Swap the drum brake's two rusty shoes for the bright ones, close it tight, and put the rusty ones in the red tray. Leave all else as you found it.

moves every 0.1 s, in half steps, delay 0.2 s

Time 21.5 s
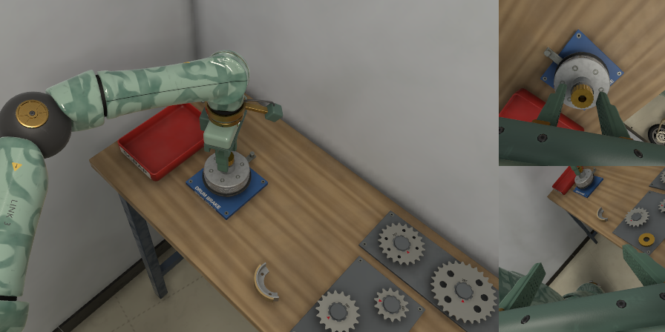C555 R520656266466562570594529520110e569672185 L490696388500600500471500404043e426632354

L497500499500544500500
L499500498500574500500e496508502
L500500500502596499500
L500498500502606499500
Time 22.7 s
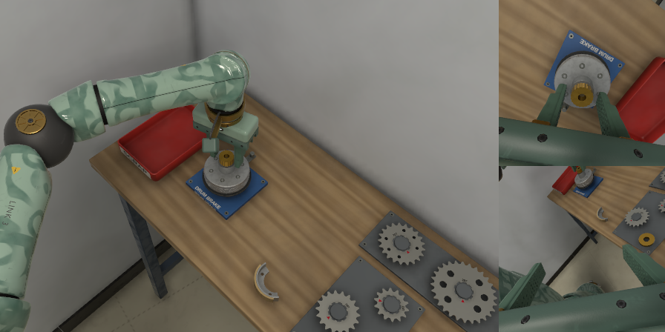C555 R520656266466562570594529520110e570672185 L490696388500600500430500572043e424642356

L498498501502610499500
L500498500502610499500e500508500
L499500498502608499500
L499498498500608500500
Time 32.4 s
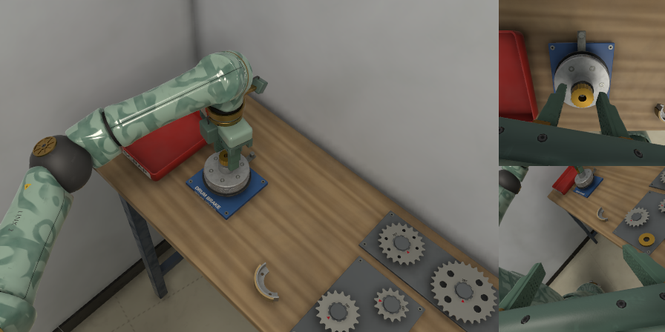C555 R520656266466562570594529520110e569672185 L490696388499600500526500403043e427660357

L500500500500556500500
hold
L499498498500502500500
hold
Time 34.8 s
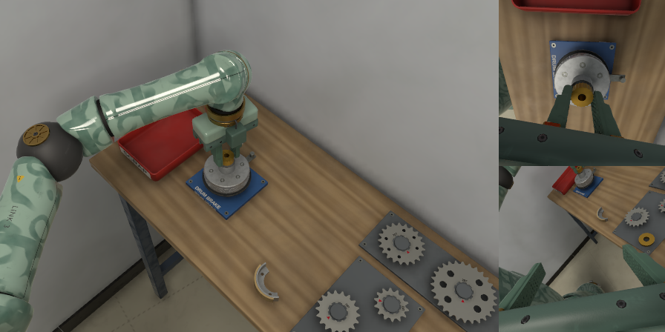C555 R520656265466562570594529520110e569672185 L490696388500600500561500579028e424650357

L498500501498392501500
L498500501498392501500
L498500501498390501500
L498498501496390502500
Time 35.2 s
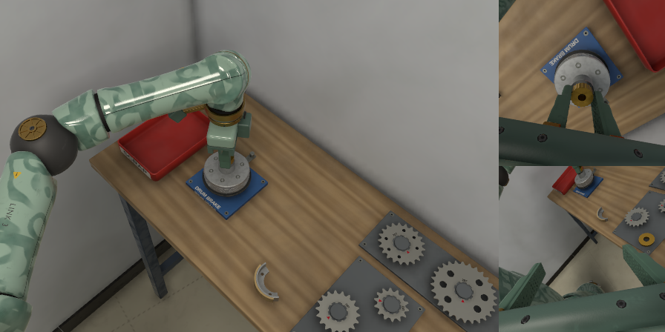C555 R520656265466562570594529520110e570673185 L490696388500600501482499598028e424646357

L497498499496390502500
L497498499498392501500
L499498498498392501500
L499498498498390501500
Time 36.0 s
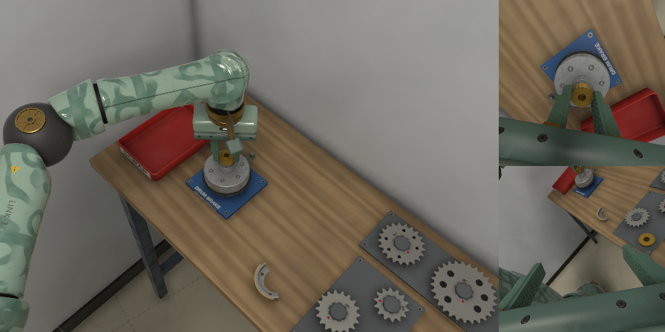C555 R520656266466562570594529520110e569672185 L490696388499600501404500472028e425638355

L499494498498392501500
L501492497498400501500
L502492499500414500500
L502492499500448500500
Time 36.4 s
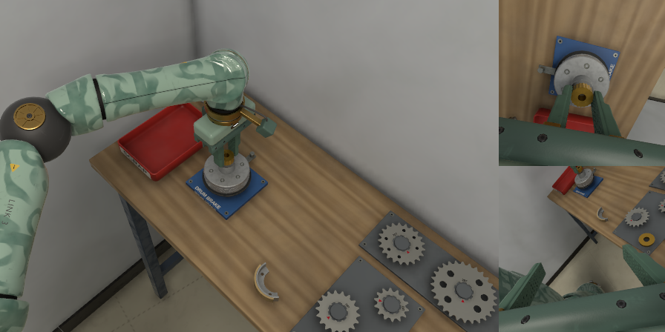C555 R520656266466562570594529520110e569672185 L490696388500600500445500416028e425635355

hold
hold
L497498499
L497496499
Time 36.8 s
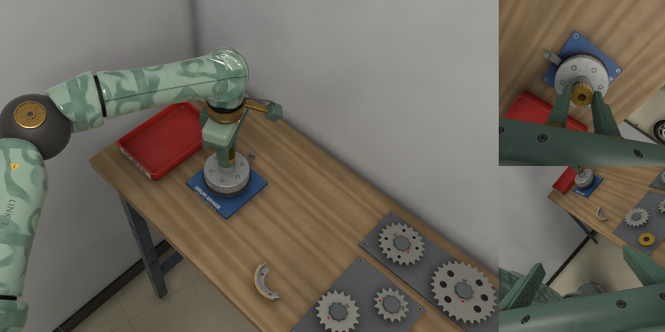C555 R520656266466562570594529520110e569672185 L490695388500600500466500406028e426634354

L503486497500504500500
L509476492500512500500
L520484485500532500500e515490494
L529500481500556500500
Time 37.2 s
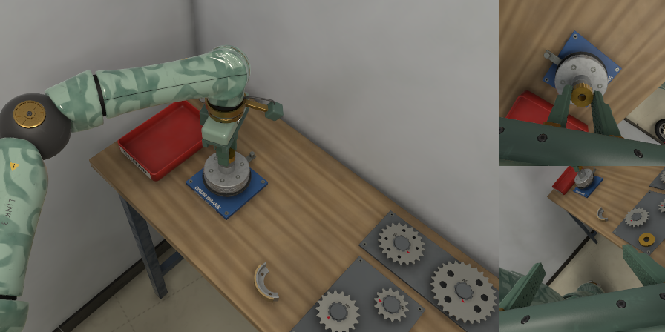C555 R520656266466562570594529520110e569672185 L491692387500600500459500409028e426633354

L536512478502580499500
L539520474502594499500
L542522471500600500500
L543524473499604498500
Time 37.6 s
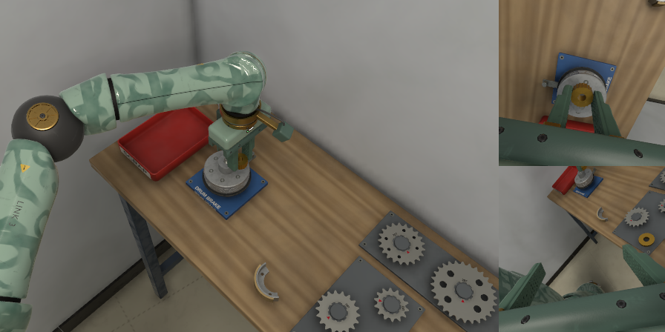C555 R520656266466562570594529520110e569672185 L498695383499600501418500443028e432635354

L541526474501604497500
L537530475501602497500
L535532476499604498500
L533536479500604500500e528530494
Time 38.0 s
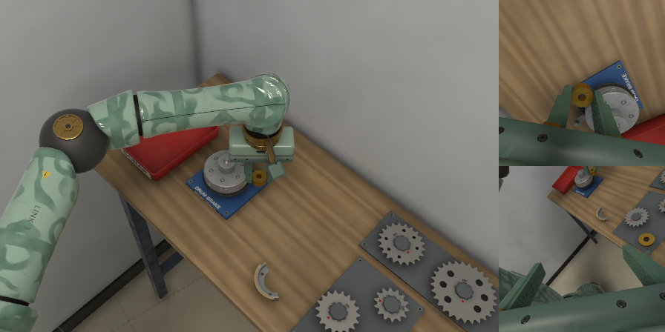C555 R520656266466562570594529520110e569672185 L509702376500600500404500528028e439642354

L529542481502604499500e526532495
L523544483501600497500e518536497
L515544489501584497500
L508544494501564497500
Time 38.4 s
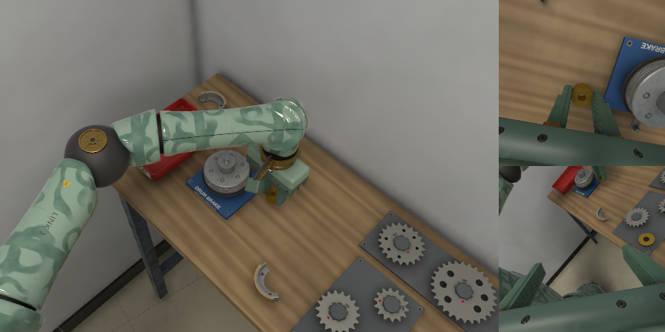C555 R520656265466562570594529520110e569672185 L514710372499600500444500583028e445650353

L503538497500536500500
L501528497500514500500
L499514498
hold
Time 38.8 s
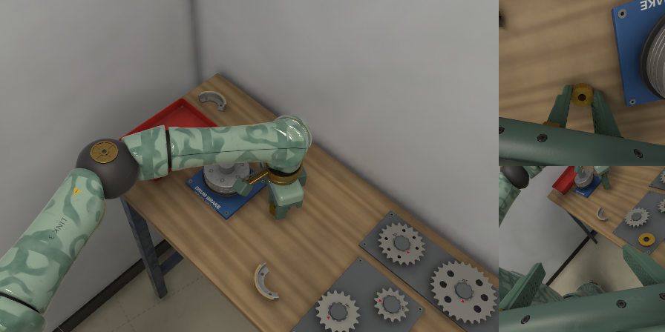C555 R520656265466562570594529520110e569672185 L516718372500600500473500596028e446656352

hold
L498506501498500501515
hold
hold
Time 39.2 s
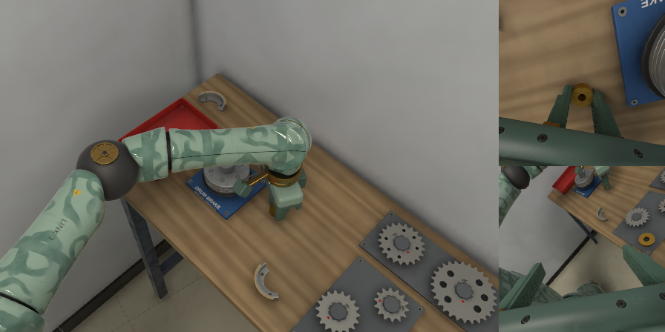C555 R520656265466562570594529520110e569673185 L516719372499600500473500596044e446656352

hold
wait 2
L499472498501504497500
L498446501505516496500
L494438502513544490500
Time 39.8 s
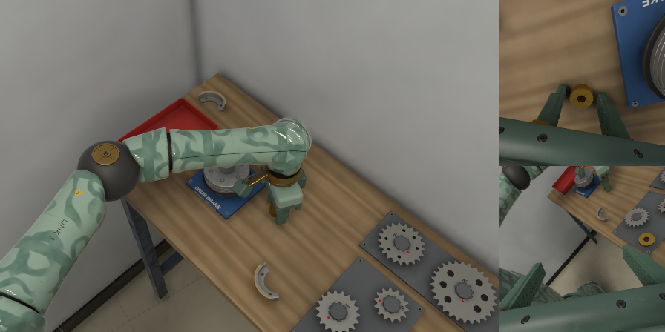C555 R520656265466562570594529520110e569672185 L516719372499600500473500596043e445655353

L492444506522570484500
L485450511526580484500
L481456511529582487517
L477460512535580491500e432498510
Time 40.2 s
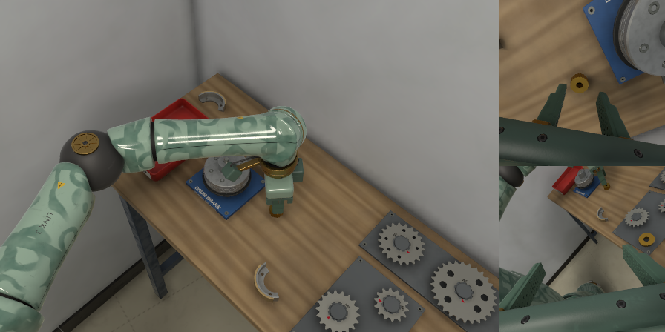C555 R520656265466562570594529520110e569672185 L514706373510599510512489599043e435652355

L471462514539580494500
L467466514540578498500
L465470515544576501500
L463474516547574504500
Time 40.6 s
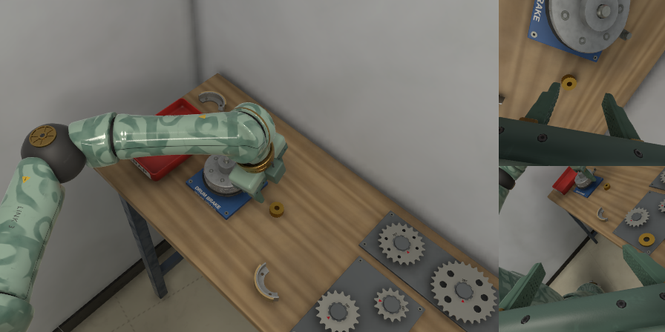C555 R520656265466562570594529520110e569672185 L508696376528592527569461561060e420653357

L461476517550572505500
L461478517553570508500
L460480517558568512500
L459484516559564516500
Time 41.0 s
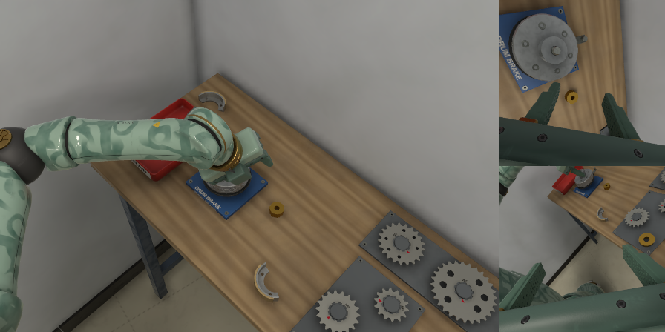C555 R520656265465562570594529520110e569672185 L501691380542582538587452507060e403655356

L459486516562560517500
L459494516562556517500
L461504515558550519500
L472518510543534514500
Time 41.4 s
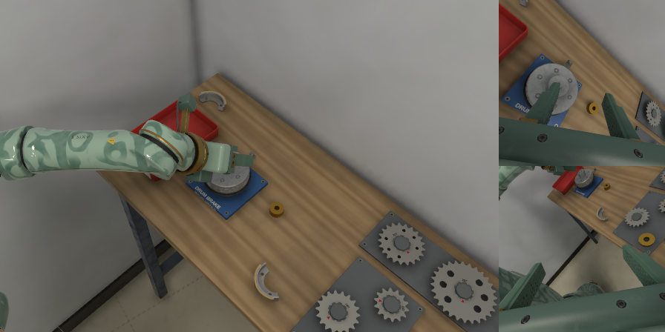C555 R520656265466562570594529520110e569672185 L492688383554567550581474447060e387656350

L483528507527520508500
L493520503512510503500
L497506499503502501500
hold
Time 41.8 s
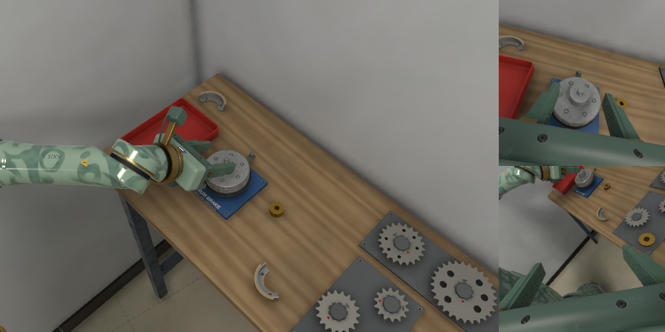C555 R520656266466562570594529520110e569672185 L487693386561557554566500425060e381656347

hold
hold
hold
L500498500
L501498502
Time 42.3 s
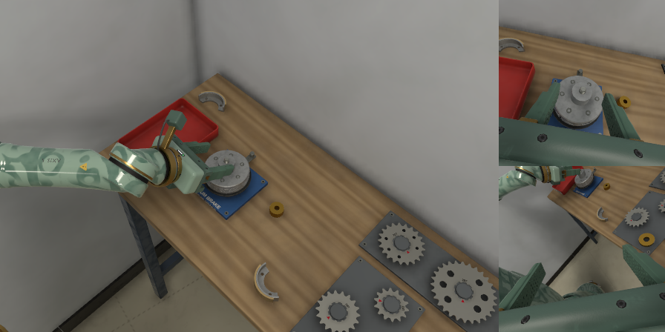C555 R520656266466562570594529520110e569672185 L487693385561558555567500426060e381656347

hold
hold
hold
L509510507500500500490
L519520514
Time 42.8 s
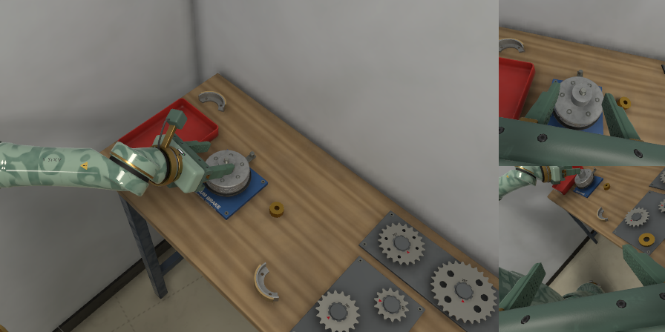C555 R520656265466562570594529520110e569672185 L487692386561558555567500426060e381656347

L522524515
L518524512
L509522507
L503518503
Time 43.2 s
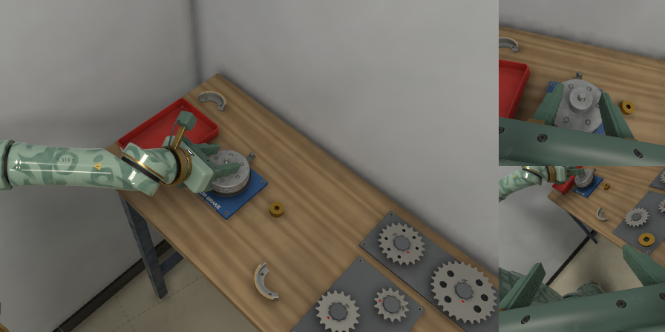C555 R520656266466562570594529520110e569672185 L491698389561558554567500426050e386658350

L500510500
hold
hold
hold
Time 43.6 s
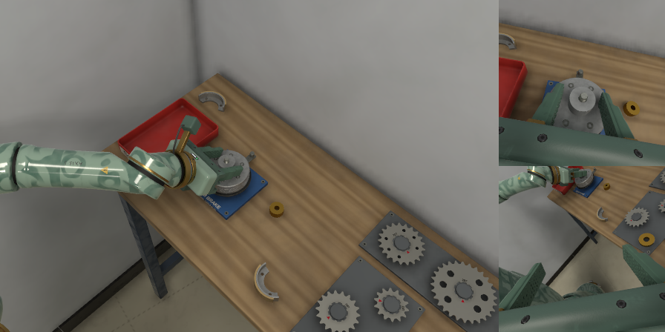C555 R520656265466562570594529520110e569672185 L492700389561558554567500426050e387659350

L498500501500500500460
L498500501502500499460
L499498498502500499460
L499498498500500500490
L499498498500500500490
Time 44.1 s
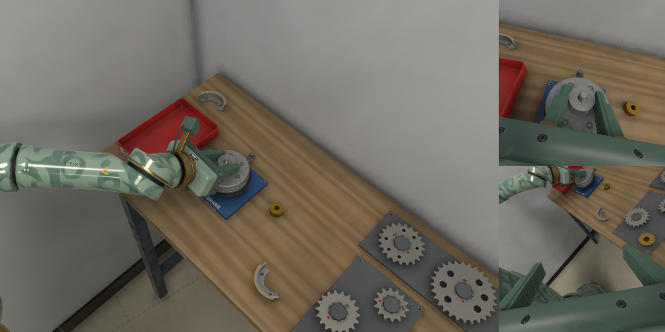C555 R520656266466562570594529520110e569672185 L492700389561557555567500426033e386659350

L499498498500500500490
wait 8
L499478498
L499458498
L497448499
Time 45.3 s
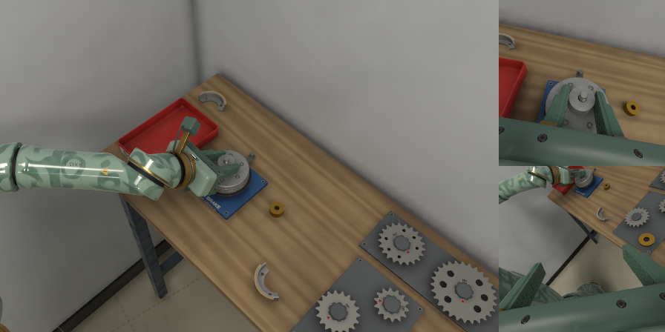C555 R520656266466562570594529520110e569672185 L492700389561557555567500426033e386658350

L499444498
L508444499500502500500
L522446499500504500500
L545464503500506500500e540492518
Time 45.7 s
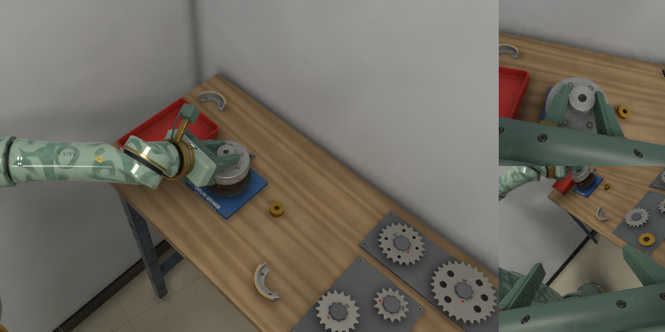C555 R520656266466562570594529520110e569672185 L492689389561558555567500426033e386656350

L567484504500508500500
L585504505502510499500
L595524503501512497500
L597540504499514498500
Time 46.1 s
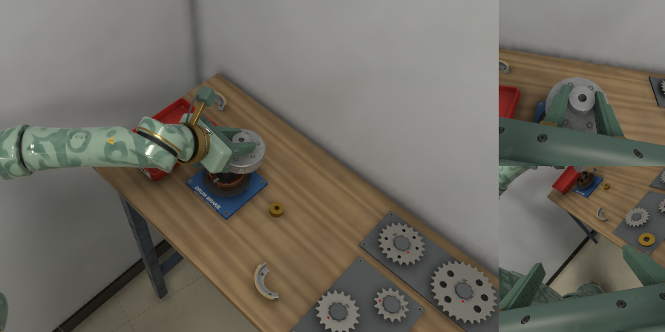C555 R520656266466562570594529520110e570672185 L504683390563558551563500422033e399656354

L593548504500514500500
L586558502502514499500
L574566501501514497500
L550568500499510498500
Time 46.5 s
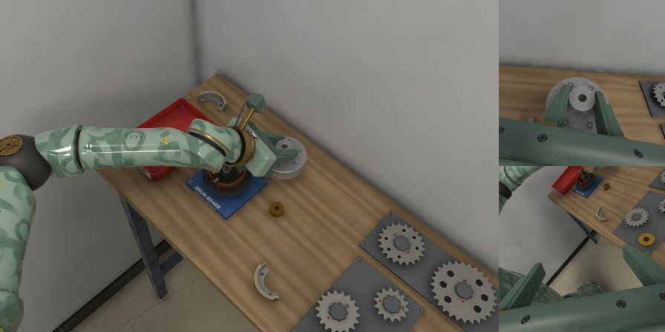C555 R520656266466562570594529520110e570672185 L527695391569558543553500415033e417661357

L526560500500506500500
L508546499
L499532498
L497516499
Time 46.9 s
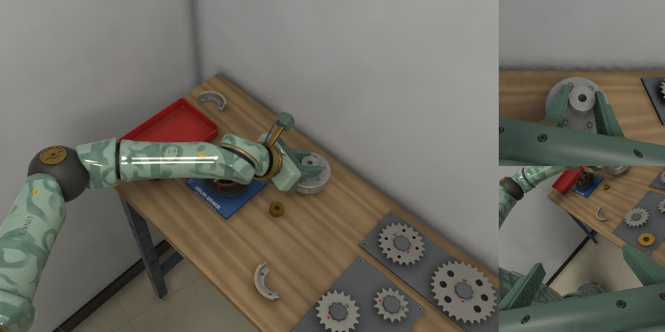C555 R520656266466562570594529520110e570672185 L535707391571558539548500412033e425667356

hold
hold
hold
L499502498499500498517
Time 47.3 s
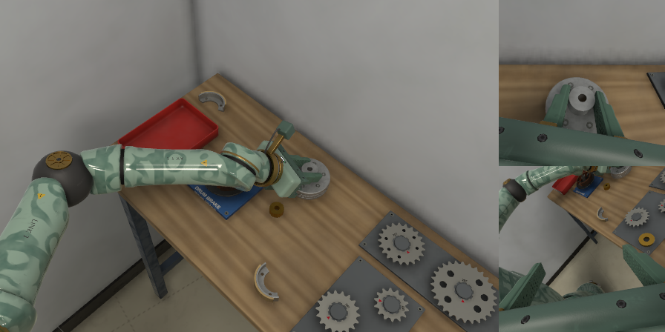C555 R520656265466562570594529520110e570673185 L535710391572558539548500412033e425668356

hold
hold
hold
hold
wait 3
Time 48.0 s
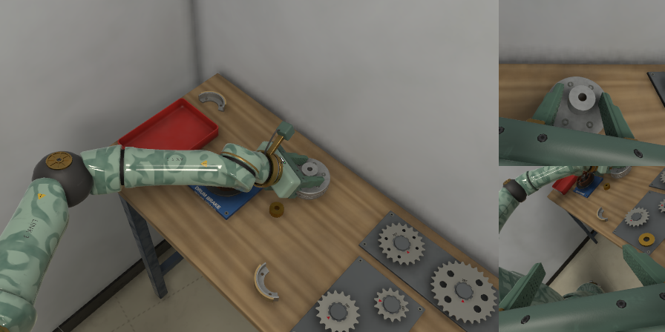C555 R520656266466562570594529520110e570673185 L535710391572558539548499412050e425668356

L500476500
L497452499
L487442495500496500500
L471446493499492503469
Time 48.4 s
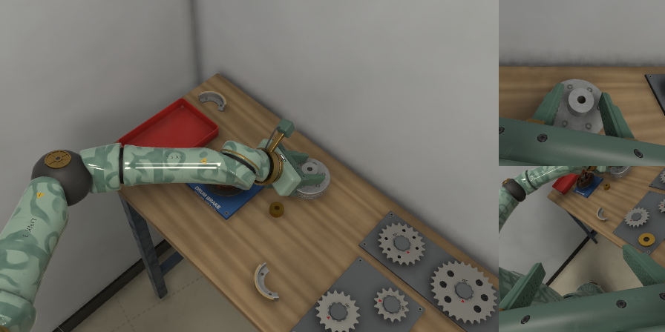C555 R520656266466562570594529520110e570673185 L535704391572558539549499413050e424666356

L448454490499486503500
L426464486499480503500
L411476482497478503500
L406486479498478505500
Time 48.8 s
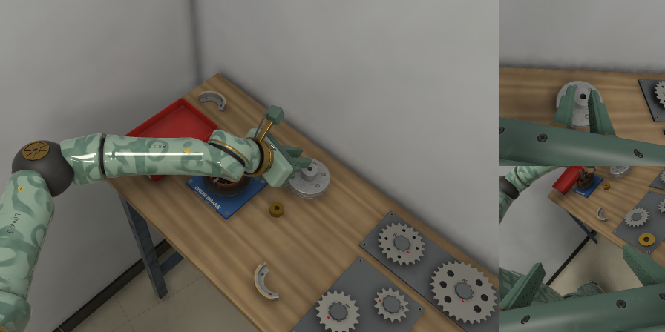C555 R520656266465562570594529520110e570673185 L524695389567559546557500418019e415662357

L406492479498478505500
L413494479497480503500
L430496484499486503500
L452496490
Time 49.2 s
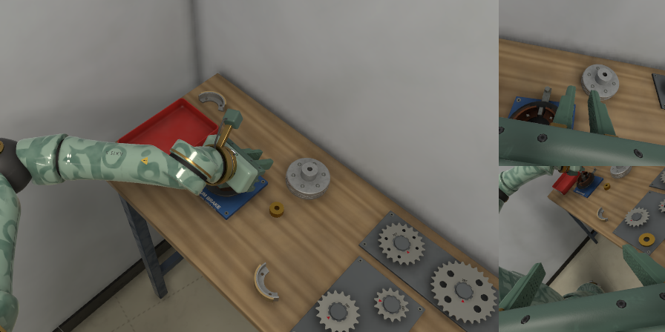C555 R520656265465562570594529520110e570673185 L502693384556561556571500429019e400659355

L476498495498498501500
hold
hold
hold
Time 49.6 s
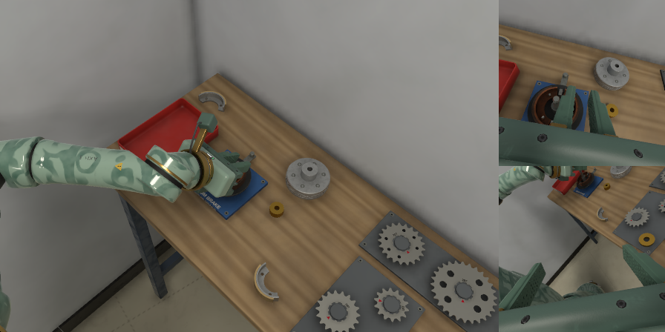C555 R520656265466562570594529520110e570673185 L498692383555562557572500430019e394658353

hold
L501520497
L502542495
L501548497e504506500
L499544498
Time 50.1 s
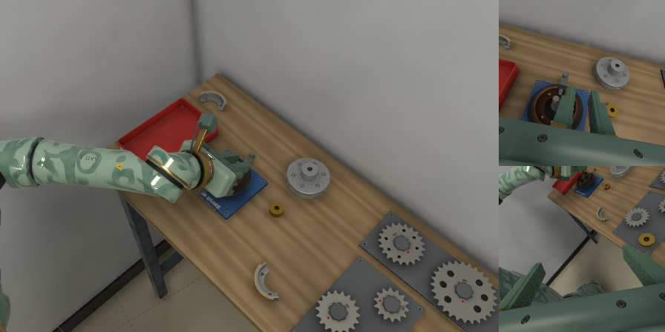C555 R520656265466562570594529520110e570673185 L498696383555562556572500430019e395660353

L499536498
L499528498
L499514498
L499504498
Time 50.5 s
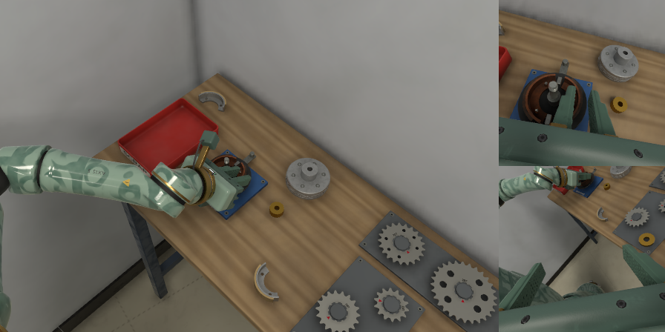C555 R520656265466562570594529520110e569672185 L498705383555562556572500430019e396661353

hold
hold
L500498500500500500481
hold
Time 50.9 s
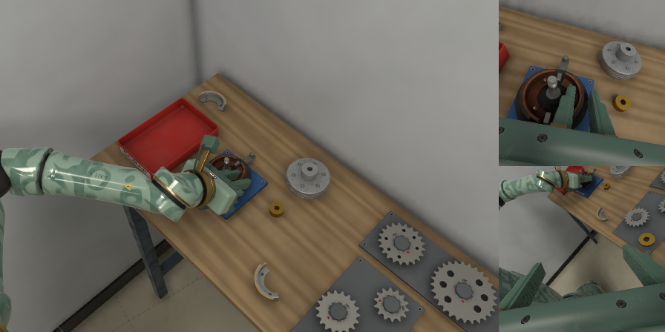C555 R520656266466562570594529520110e569672185 L498706383555562556572500430017e396661353

hold
hold
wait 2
L499482498
L498468496
